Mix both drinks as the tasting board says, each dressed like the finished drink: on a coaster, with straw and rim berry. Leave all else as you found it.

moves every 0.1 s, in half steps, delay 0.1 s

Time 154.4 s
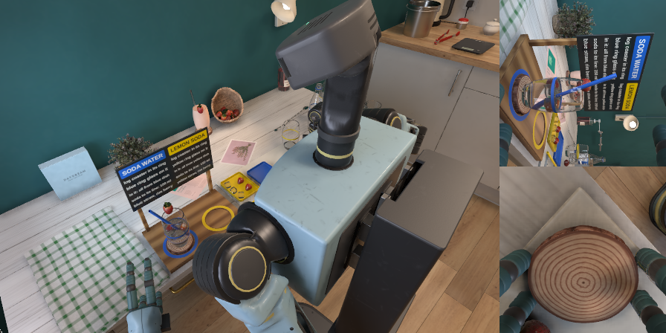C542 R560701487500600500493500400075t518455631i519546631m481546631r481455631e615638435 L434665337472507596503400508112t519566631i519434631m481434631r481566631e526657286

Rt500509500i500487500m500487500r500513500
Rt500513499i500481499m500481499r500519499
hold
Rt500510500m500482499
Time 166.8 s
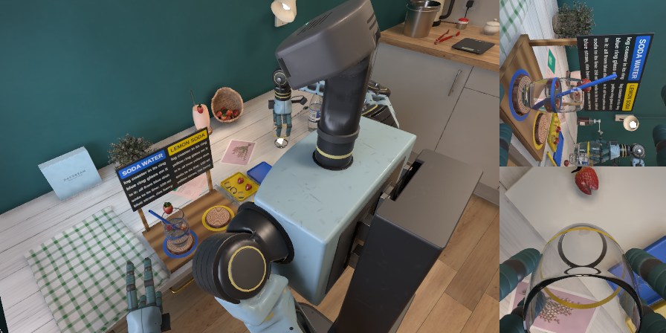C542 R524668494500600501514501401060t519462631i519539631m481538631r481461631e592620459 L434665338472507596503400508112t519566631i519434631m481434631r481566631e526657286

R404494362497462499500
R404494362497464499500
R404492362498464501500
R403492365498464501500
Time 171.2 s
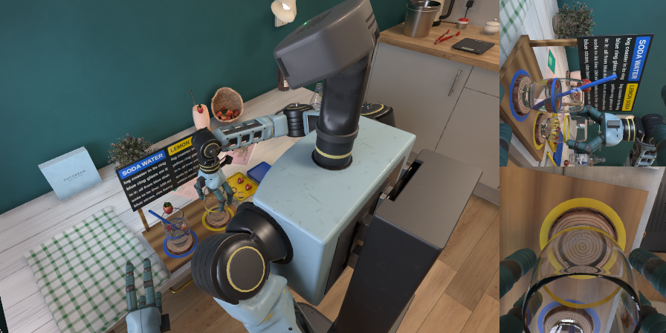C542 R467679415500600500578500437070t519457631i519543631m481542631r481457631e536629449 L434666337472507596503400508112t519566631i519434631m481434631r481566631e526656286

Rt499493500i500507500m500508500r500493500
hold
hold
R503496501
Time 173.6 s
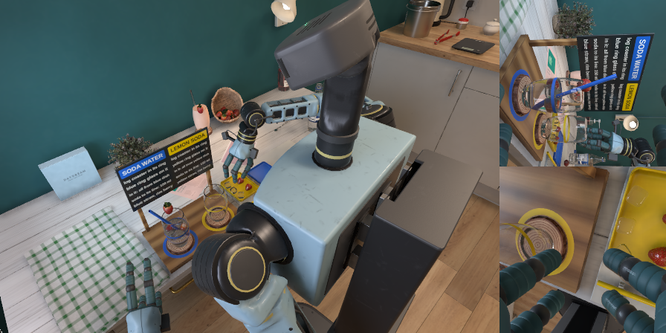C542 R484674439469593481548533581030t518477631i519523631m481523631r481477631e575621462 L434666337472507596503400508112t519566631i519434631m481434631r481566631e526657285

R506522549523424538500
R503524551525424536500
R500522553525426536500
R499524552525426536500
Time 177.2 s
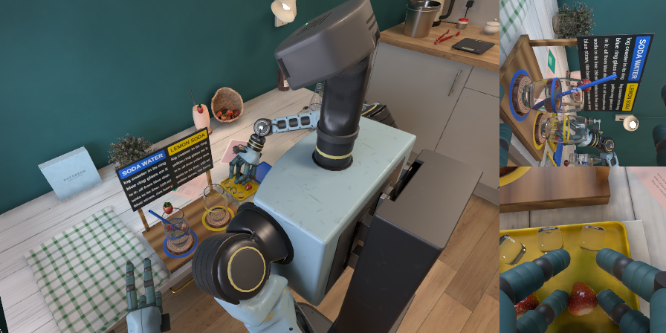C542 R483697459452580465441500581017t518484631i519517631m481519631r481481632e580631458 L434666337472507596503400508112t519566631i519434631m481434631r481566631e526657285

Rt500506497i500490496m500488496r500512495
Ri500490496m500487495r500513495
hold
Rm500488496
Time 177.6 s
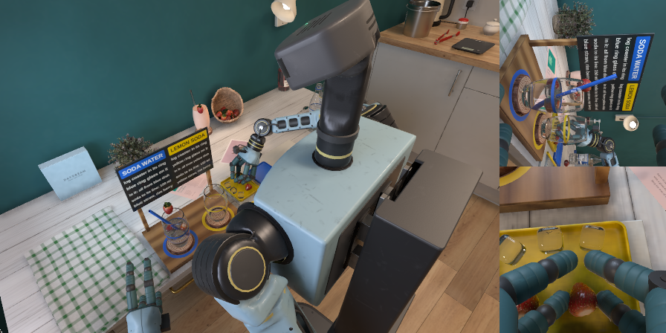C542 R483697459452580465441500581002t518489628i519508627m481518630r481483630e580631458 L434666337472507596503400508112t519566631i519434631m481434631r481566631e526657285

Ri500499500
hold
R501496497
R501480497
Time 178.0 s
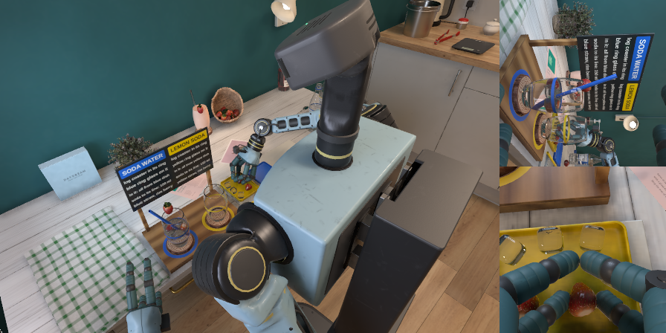C542 R483697459452580465441500581000t518490628i519506627m481518630r481483630e580631458 L434666337472507596503400508112t519566631i519434631m481434631r481566631e526657285

R501458494
R497430481500502500500e516470509
R490412461500506500500e515462512
R482402430500508500500
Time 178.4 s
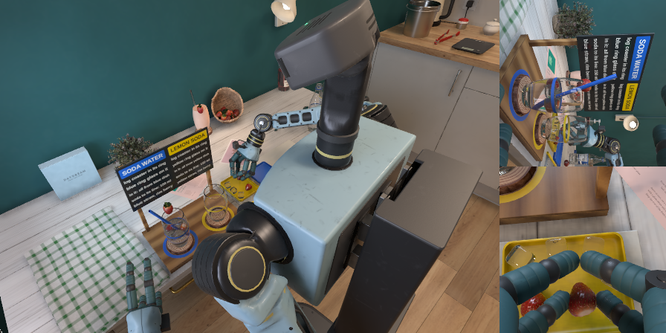C542 R483690457451580465442500581000t518490628i519506627m481518630r481483630e582628459 L434665337472507596503400508112t519566631i519434631m481434631r481566631e526657286

R476402408500512500500
R473404393498512501500
R472404388498514501500
R471404387498514501500
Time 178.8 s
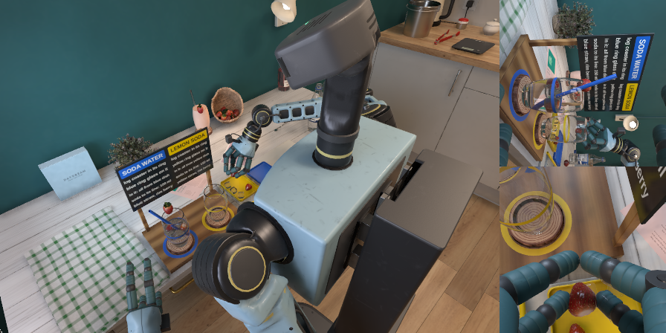C542 R479673442449580469448500585000t518490628i519506627m481518630r481483630e583623461 L434666337472507596503400508112t519566631i519434631m481434631r481566631e526657286

R471408389498514501500
R465426398498512501500
R459450407498510501500
R452484426
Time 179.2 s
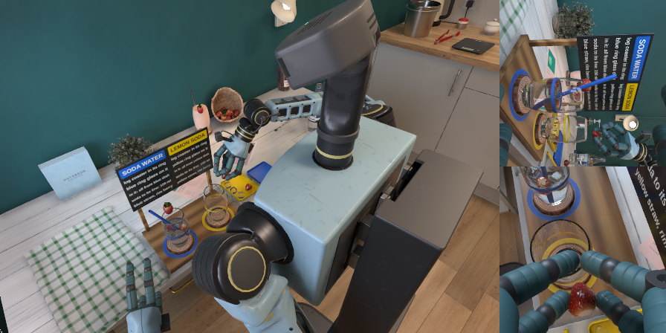C542 R472658422446580474455500589000t518490628i519506627m481518630r481483630e573621462 L434666337472507596503400508112t519566631i519434631m481434631r481566631e526657286

R453510445
R463528467
R480534482
R493524493
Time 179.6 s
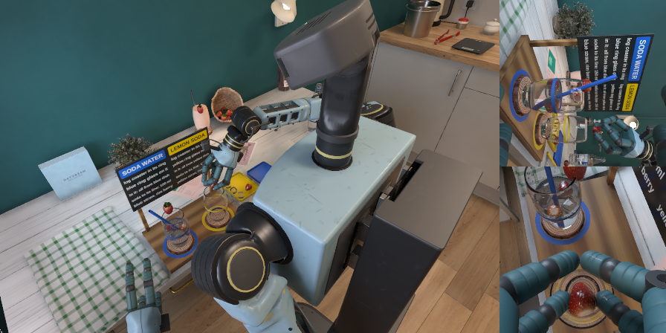C542 R465660415446580474456500590000t518490628i519506627m481518630r481483630e565624461 L434666337472507596503400508112t519566631i519434631m481434631r481566631e526657286

R501512497
hold
hold
hold
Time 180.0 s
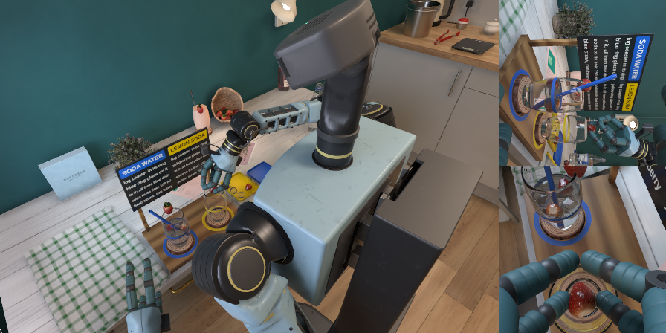C542 R464662414446580474456500590000t518490628i519506627m481518630r481483630e564625460 L434666337472507596503400508112t519566631i519434631m481434631r481566631e526657286

hold
hold
hold
R504498499
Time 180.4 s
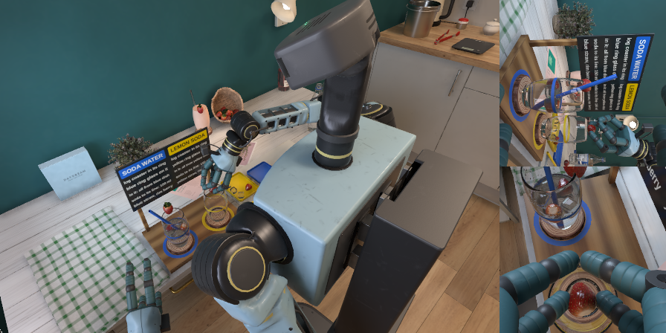C542 R464663414446580474456500590000t518490628i519506627m481518630r481483630e564625460 L434666337472507596503400508112t519566631i519434631m481434631r481566631e526657286

hold
hold
R502500499
hold
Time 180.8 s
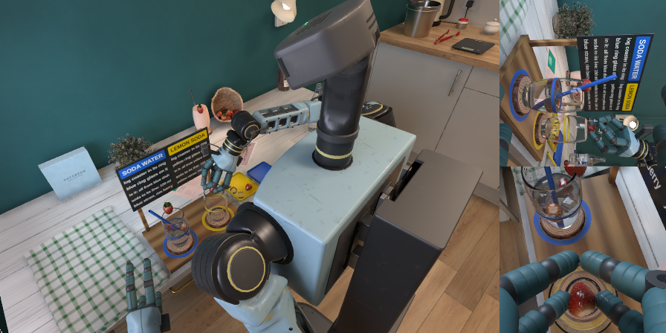C542 R465662414446580474456500590000t518490628i519506627m481518630r481483630e564625460 L434666337472507596503400508112t519566631i519434631m481434631r481566631e526657286

hold
hold
Rt500499501i500502501m500490497r500510497
Rt500492502i500509503m500498499r500502499
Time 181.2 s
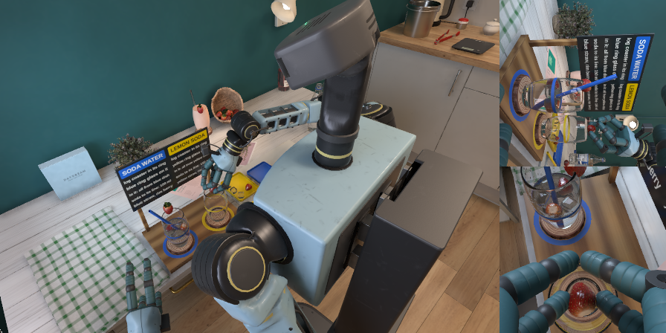C542 R465663414446580474456500590000t518490628i519506627m481518630r481483630e564625460 L434666337472507596503400508112t519566631i519434631m481434631r481566631e526657286

Rt500486503i500518504m500506501r500493501
Rt500485502i500519503m500509501r500490501
Rm500510501r500490501
Rm500506500r500494500
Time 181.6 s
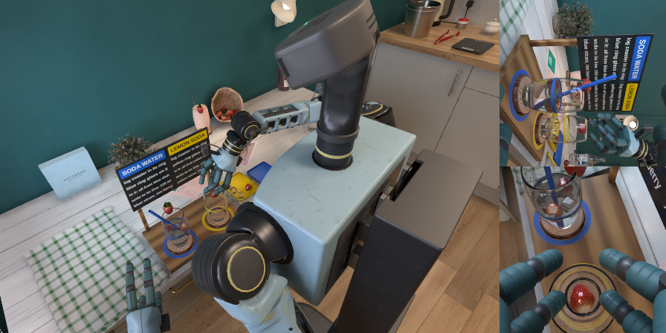C542 R465663414446580474456500590030t518476631i519522631m481523631r481477631e564625460 L434666337472507596503400508112t519566631i519434631m481434631r481566631e526657286

hold
hold
R506488501
R512470507
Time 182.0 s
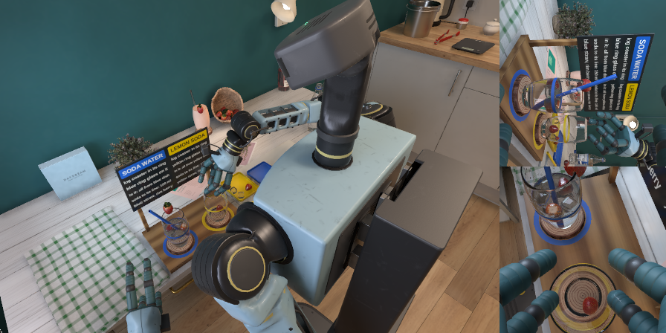C542 R465663414446580474456500590037t518473631i519527631m481528631r481473631e564625460 L434666337472507596503400508112t519566631i519434631m481434631r481566631e526657286

R526466528500496500500t500504500i500496500m500495500r500505500
R548480560500490500500
R568510589502484499500t500501500i500499500m500499500r500501500
R579540606502480499500t500504499i500494499m500494499r500506499
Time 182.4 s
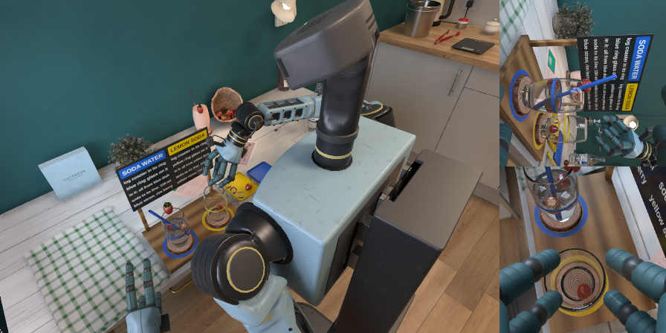C542 R470658421447580472453500588031t518476631i519524631m481524631r481476631e569623462 L434666337472507596503400508112t519566631i519434631m481434631r481566631e526657286

R581568609500478500500t500501500i500500501m500499500r500501500
R575588604500476500500t500504499i500495499m500495499r500506499
R568596594500476500500t500500501i500501500m500501500r500499500
R559596581500478500500t500499500m500501500
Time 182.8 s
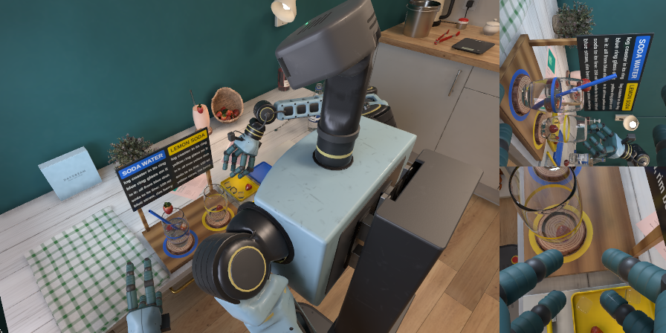C542 R483670439451580465442500582026t518479631i519521631m481521631r481479631e585621461 L434665337472507596503400508112t519566631i519434631m481434631r481566631e526657286

R547586562502482499500
R530572540
R515550519
R506526505
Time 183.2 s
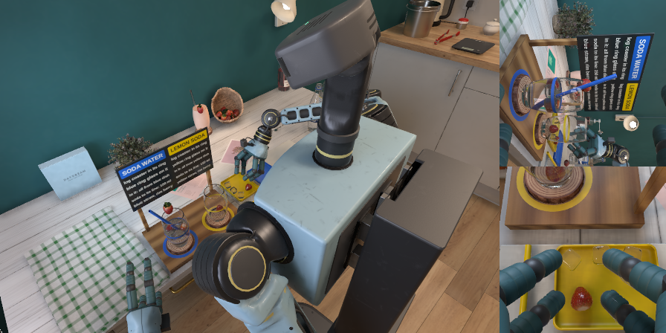C542 R491686450454580460434500575029t518477631i519522631m481522631r481478631e589624459 L434665337472507596503400508112t519566631i519434631m481434631r481566631e526657286

hold
R501500497
hold
hold
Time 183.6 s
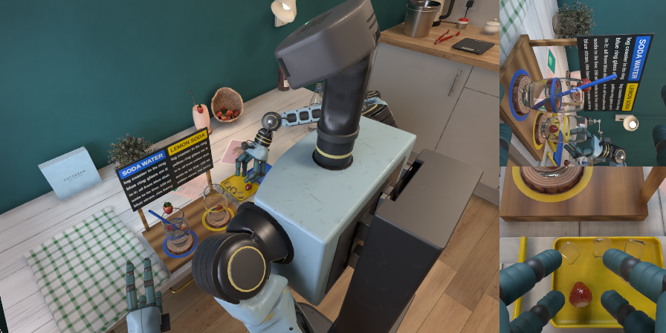C542 R491687450455580461435500576029t518477631i519522631m481522631r481477631e589624458 L434666337472507596503400508112t519566631i519434631m481434631r481566631e526657286

hold
hold
R499498498
hold
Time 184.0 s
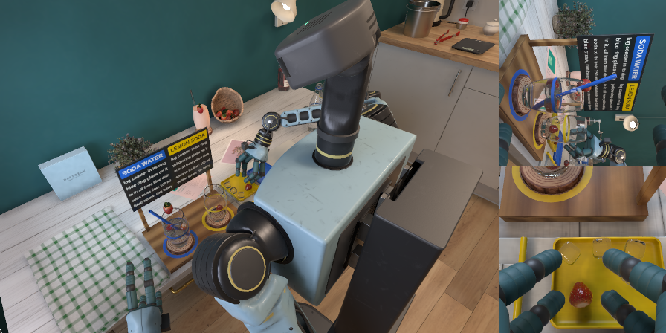C542 R491687450455580461435500576029t518477631i519522631m481522631r481477631e589624458 L434666337472507596503400508112t519566631i519434631m481434631r481566631e526657286

R499498498
hold
R501498497
hold
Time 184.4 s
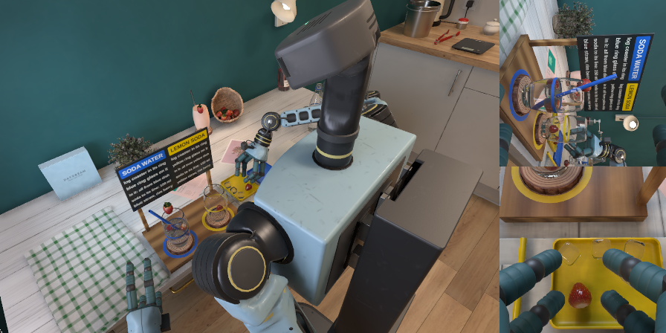C542 R491687450455580461435500576029t518477631i519522631m481522631r481477631e589624459 L434666337472507596503400508112t519566631i519434631m481434631r481566631e526657286

R501500497
R502514496t500503499i500495499m500495499r500505499
R503528493t500499500i500501500m500501500r500499500
R503534493t500503499i500496499m500496499r500504499
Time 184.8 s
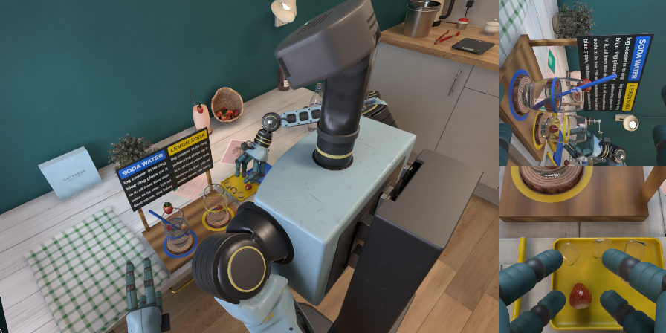C542 R491688450455580461435500576026t518479630i519521630m481521630r481479630e589625458 L434666337472507596503400508112t519566631i519434631m481434631r481566631e526657286

R503532493t500498501i500501501m500501501r500499501
R502524496t500502500i500496500m500496500r500504500e496502501
R502520496t500499501i500502501m500502501r500498501
R500516500
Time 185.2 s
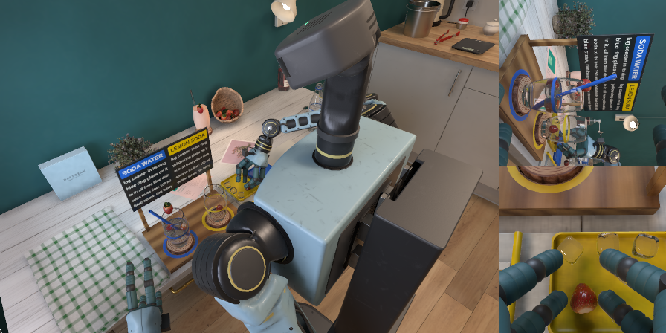C542 R491694449455580461434500576025t518479631i519520631m481519631r481480631e588626458 L434666337472507596503400508112t519566631i519434631m481434631r481566631e526657286

R500516500
R498514501i500501500r500499500
R498514501
hold
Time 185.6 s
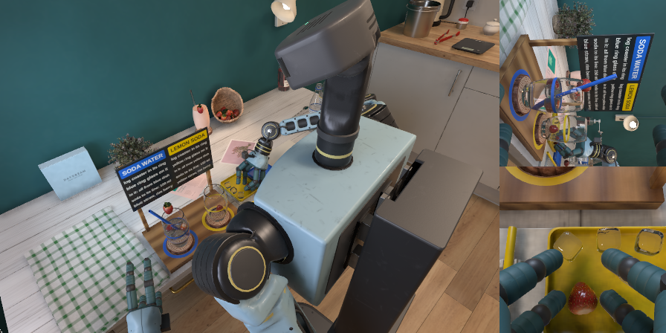C542 R491696449455580461435500576028t518478631i519522631m481522631r481478631e587627458 L434666337472507596503400508112t519566631i519434631m481434631r481566631e526657286

hold
hold
Rt500505500i500495500m500495500r500505500
hold
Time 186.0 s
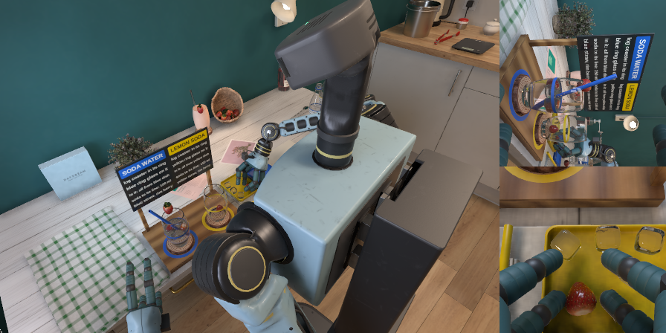C542 R491697449455580461435500576027t518478631i519521631m481522631r481479631e587628458 L434666337472507596503400508112t519566631i519434631m481434631r481566631e526657286

Rt500505500m500495500r500505500
Rt500501499i500499499m500498499r500502499
Rt500503498i500495498m500493497r500507497
Rt500506498i500490497m500488496r500512496
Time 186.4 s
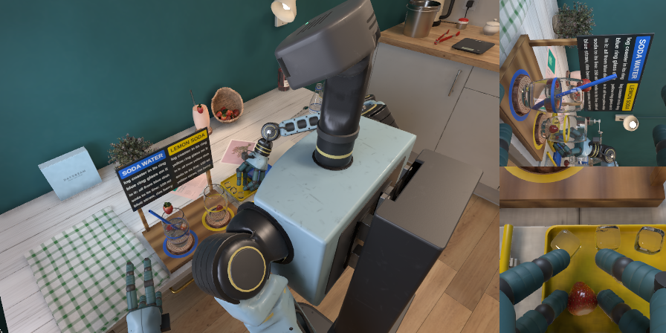C542 R491697449455580461435500576018t518483631i519517631m481519631r481481631e587628458 L434666337472507596503400508112t519566631i519434631m481434631r481566631e526657286

Rt500507497i500489496m500487495r500513495
Rt500505499
Rt500502499i500496498
Ri500499500
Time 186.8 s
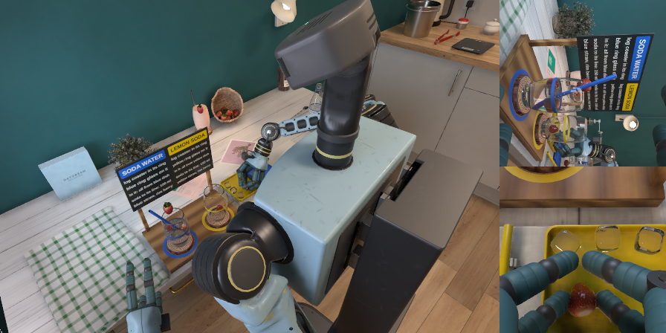C542 R491697449455580461435500576001t518490628i519507627m481518631r481483630e587628458 L434666337472507596503400508112t519566631i519434631m481434631r481566631e526657286

Rr500511496
Rm500488496
hold
hold
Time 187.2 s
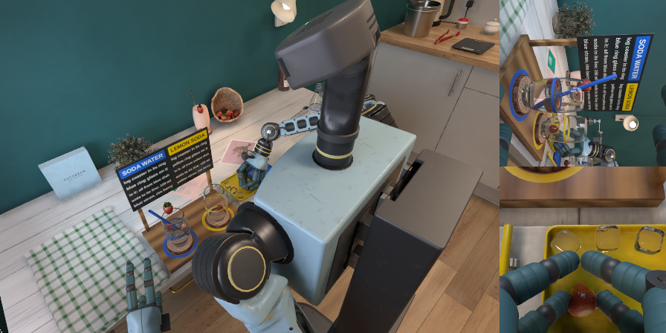C542 R491697449455580461435500576000t518490628i519506627m481518631r481483630e587628458 L434666337472507596503400508112t519566631i519434631m481434631r481566631e526657286

hold
hold
hold
hold
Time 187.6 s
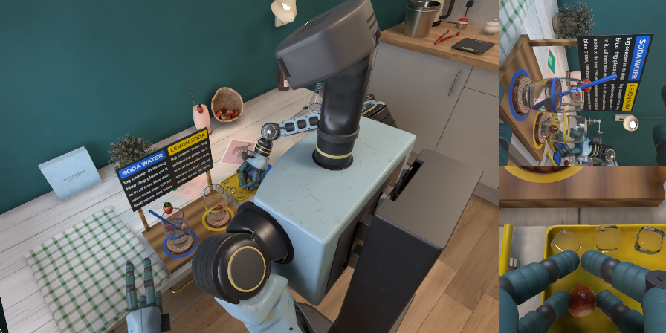C542 R491697449455580461435500576000t518490628i519506627m481518631r481483630e587628458 L434666337472507596503400508112t519566631i519434631m481434631r481566631e526657286

hold
hold
hold
hold
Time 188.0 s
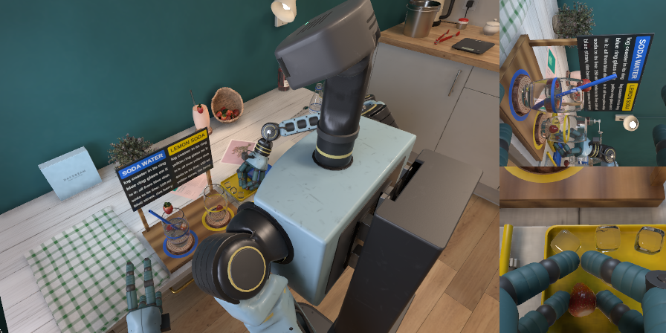C542 R491697449455580461435500576000t518490628i519506627m481518631r481483630e587628458 L434666337472507596503400508112t519566631i519434631m481434631r481566631e526657286

hold
hold
hold
hold
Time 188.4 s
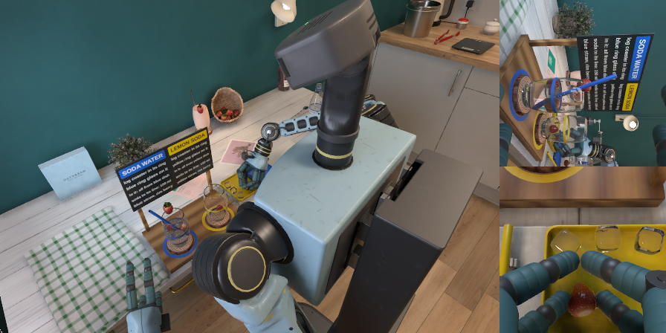C542 R491697449455580461435500576000t518490628i519506627m481518631r481483630e587628458 L434666337472507596503400508112t519566631i519434631m481434631r481566631e526657286

hold
hold
hold
hold
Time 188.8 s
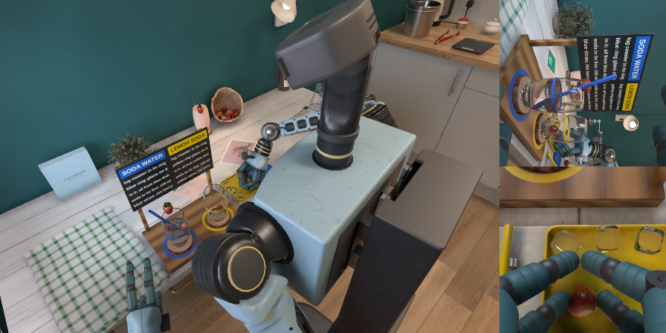C542 R491697449455580461435500576000t518490628i519506627m481518631r481483630e587628458 L434666337472507596503400508112t519566631i519434631m481434631r481566631e526657286

hold
hold
hold
hold
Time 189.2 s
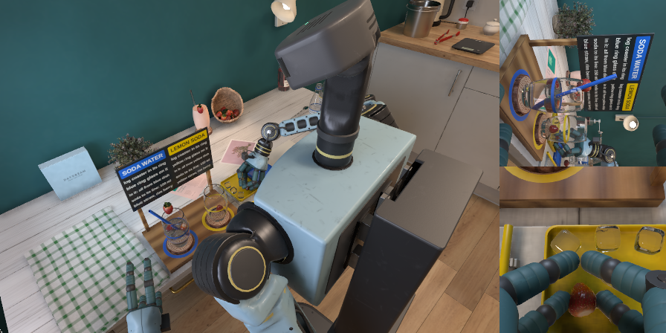C542 R491697449455580461435500576000t518490628i519506627m481518631r481483630e587628458 L434666337472507596503400508112t519566631i519434631m481434631r481566631e526657286

hold
hold
hold
hold
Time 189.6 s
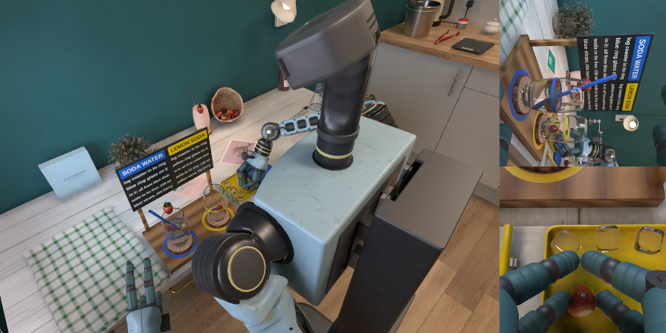C542 R491697449455580461435500576000t518490628i519506627m481518631r481483630e587628458 L434666337472507596503400508112t519566631i519434631m481434631r481566631e526657286

hold
hold
hold
hold
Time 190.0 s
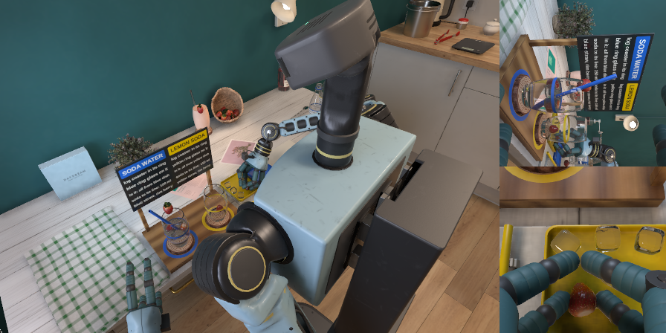C542 R491697449455580461435500576000t518490628i519506627m481518631r481483630e587628458 L434666337472507596503400508112t519566631i519434631m481434631r481566631e526657286

hold
hold
hold
hold
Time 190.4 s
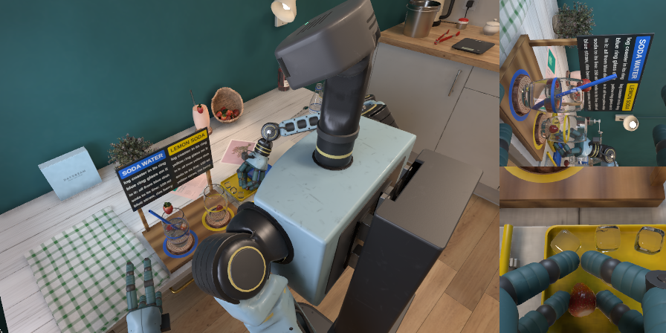C542 R491697449455580461435500576000t518490628i519506627m481518631r481483630e587628458 L434666337472507596503400508112t519566631i519434631m481434631r481566631e526657286

hold
hold
hold
hold
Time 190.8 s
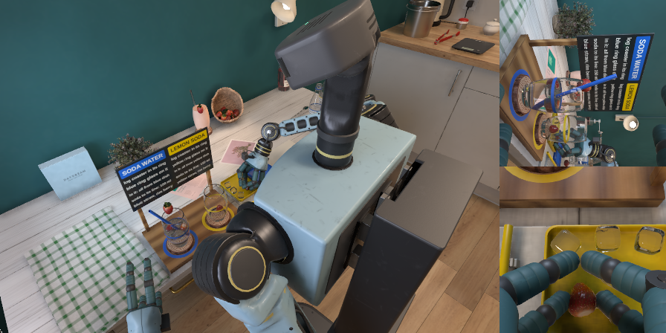C542 R491697449455580461435500576000t518490628i519506627m481518631r481483630e587628458 L434666337472507596503400508112t519566631i519434631m481434631r481566631e526657286

hold
hold
R501478497
R498452494
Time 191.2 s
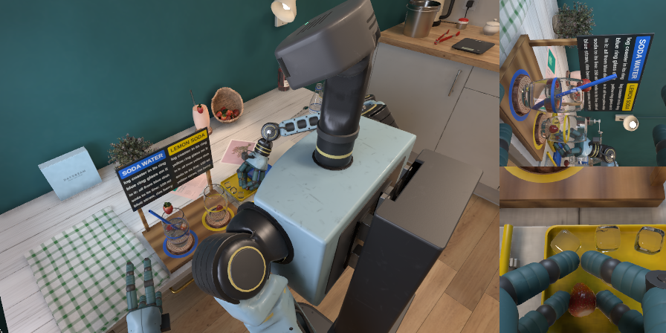C542 R491697449455580461435500576000t518490628i519506627m481518631r481483630e587628458 L434666337472507596503400508112t519566631i519434631m481434631r481566631e526657286

R487418477500504500500
R474398455500510500500
R459388429500518500500
R448386409500522500500
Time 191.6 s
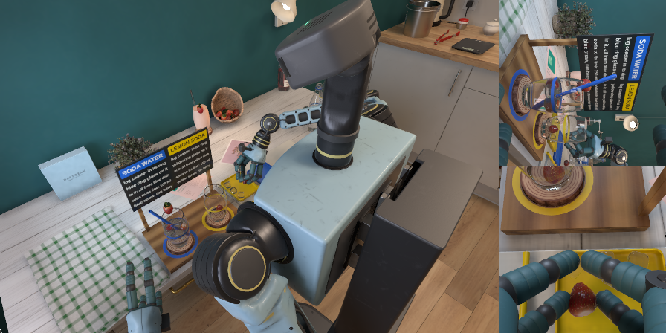C542 R488684445453580463437500578000t518490628i519506627m481518631r481483630e588624459 L434665337472507596503400508112t519566631i519434631m481434631r481566631e526657286

R441386400498524501500
R439388399498524501500
R439400403498524501500
R438420409498522501500
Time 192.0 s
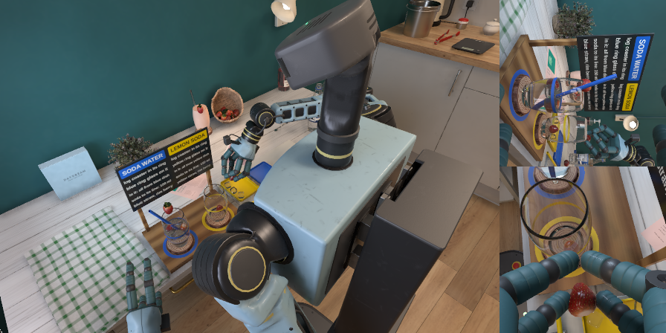C542 R478664429449580470449500586000t518490628i519506627m481518631r481483630e582621461 L434666337472507596503400508112t519566631i519434631m481434631r481566631e526657286

R437460422
R438498438e420512496
R456526460
R474536476
